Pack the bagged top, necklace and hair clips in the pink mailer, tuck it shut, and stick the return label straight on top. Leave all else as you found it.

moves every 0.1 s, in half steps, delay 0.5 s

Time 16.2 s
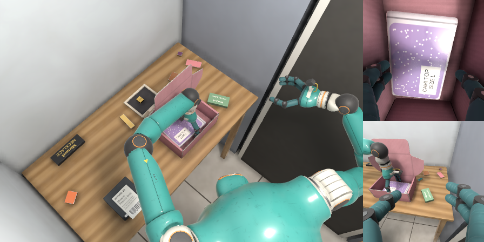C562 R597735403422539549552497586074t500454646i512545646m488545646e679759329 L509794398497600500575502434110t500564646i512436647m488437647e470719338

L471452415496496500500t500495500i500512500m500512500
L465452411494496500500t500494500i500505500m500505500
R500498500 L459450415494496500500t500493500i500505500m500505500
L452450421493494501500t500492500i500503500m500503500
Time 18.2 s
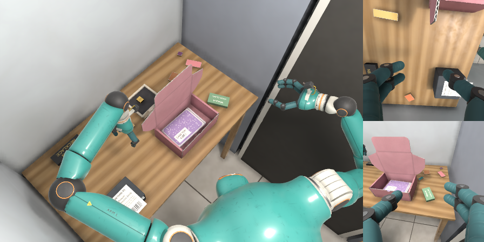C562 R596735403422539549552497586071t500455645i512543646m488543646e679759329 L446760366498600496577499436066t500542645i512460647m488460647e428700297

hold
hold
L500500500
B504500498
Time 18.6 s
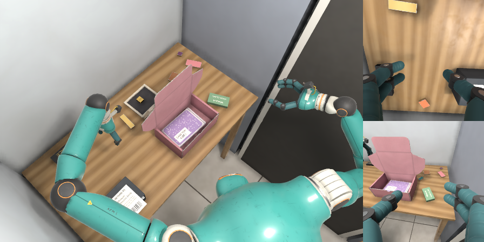C562 R596735403422539549552497586071t500455645i512543646m488543646e679759329 L431769370498600499575501434066t500542645i512460647m488460647e428705298

B516500494
B528499489
B531499488
B522500491
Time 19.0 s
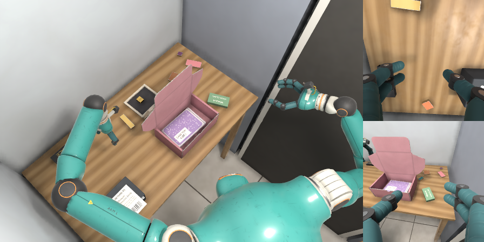C562 R596735403422539549552497586071t500455645i512543646m488543646e679759329 L430770371497600500575502434066t500542645i512460647m488460647e427705298

hold
hold
hold
hold
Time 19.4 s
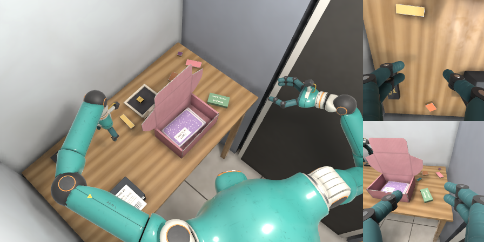C562 R596735409423539550554497584071t500455645i512543646m488543646e677759334 L430770381497600500573502432066t500542645i512460647m488460647e425706310

hold
hold
hold
L479510494499502497500
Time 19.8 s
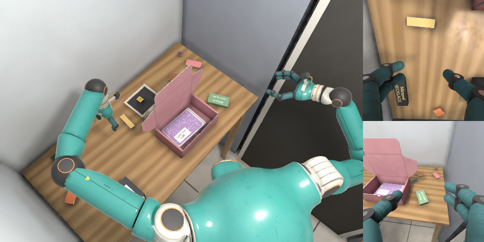C562 R596735412423539551554497584071t500455645i512543646m488543646e676759336 L429770385497600500573502431066t500542645i512460647m488460647e424705313

L454524492499502493500
L428534486500504489500
L415538481501506486500
L410538477504506484500
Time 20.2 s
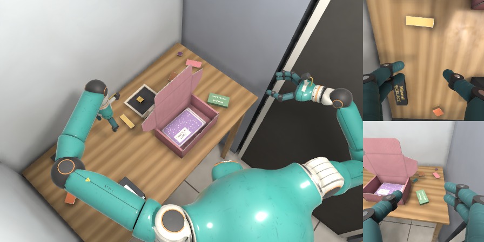C562 R596735412423539551554497584071t500455645i512543646m488543646e676759336 L429770386497600500573502431066t500542645i512460647m488460647e424705313

L410536473509506484500
L409534468513506484500
L408536466518506488500
L412536463523504492500
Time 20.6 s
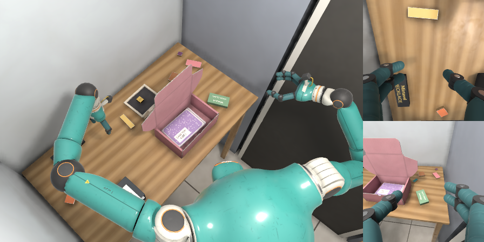C562 R596735412423539551554497584071t500455645i512543646m488543646e676759336 L418775383504600499571497429066t500542645i512460647m488460647e422710310

L419534461526504495500e489522468
L434526465522502498500e490514470
L453516473517500500500
L475508486511500500500
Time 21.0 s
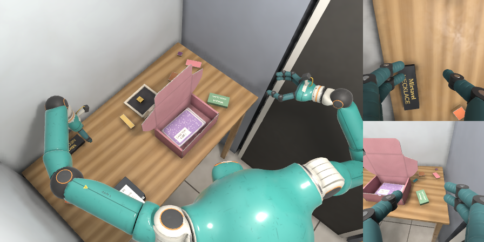C562 R596735412423539551554497584071t500455645i512543646m488543646e676759336 L398783377516598506567494426066t500542645i512460647m488460647e421717307

hold
hold
hold
hold
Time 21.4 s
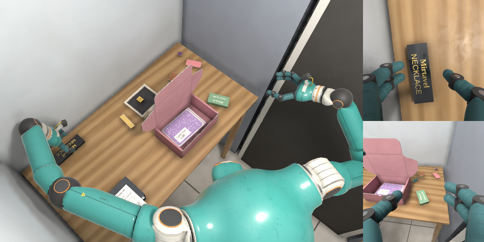C562 R596735412423539551554497584071t500455645i512543646m488543646e676759336 L382789369519595523565505425066t500542645i512460647m488460647e419721300

hold
L503522503
L506542507
L507548509497500501500
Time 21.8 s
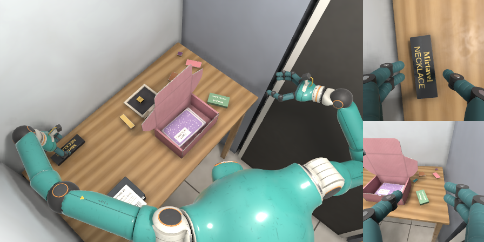C562 R596735412423539551554497584071t500455645i512543646m488543646e676759336 L380790368519595526565507425066t500542645i512460647m488460647e418722300

L505542509
L504538506
L502530505
L501516503
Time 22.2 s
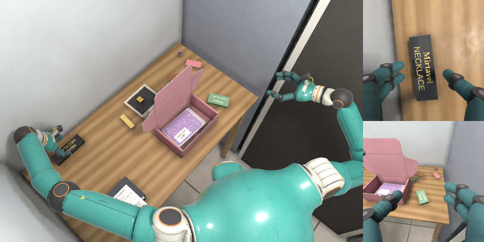C562 R596735412423539551554497584071t500455645i512543646m488543646e676759336 L381795369519595526565507425066t500542645i512460647m488460647e419724301

L502504501
Lt500496501i500504500m500504500
Lt500488501i500512500m500512500
Li500512500m500512500
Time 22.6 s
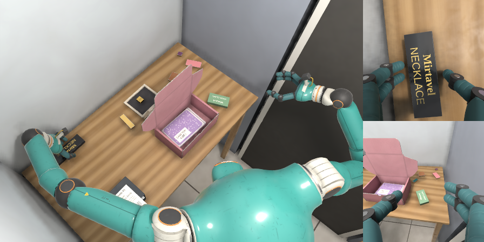C562 R596735412423539551554497584071t500455645i512543646m488543646e676759336 L382803371519595525565507425066t500542645i512460647m488460647e421729305

Lt500492500i500506500m500506500
Lt500497499
Lt500493498i500505499m500503499
Lt500489497i500508498m500506498
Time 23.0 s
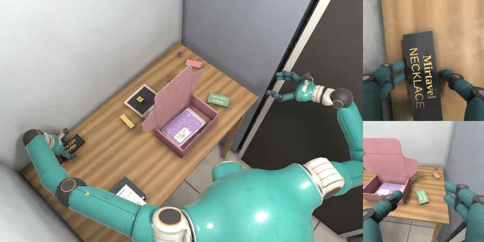C562 R596735412423539551554497584071t500455645i512543646m488543646e676759336 L382803371519595524565506425059t500539646i512463647m488464647e421729305

Lt500490498i500509498
Lt500489498i500511498m500507499
hold
Lt500489498
L498498499
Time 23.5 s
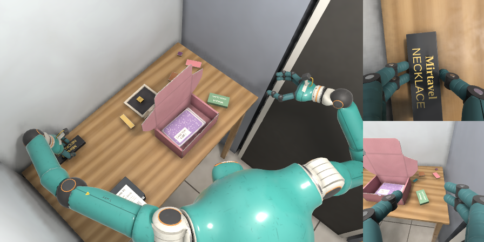C562 R596735412423539551554497584071t500455645i512543646m488543646e676759336 L382803371519595524565506425047t500533645i512468647m488471646e421729305

L500478500
L503454503
L514438514
L529434524
L543432537
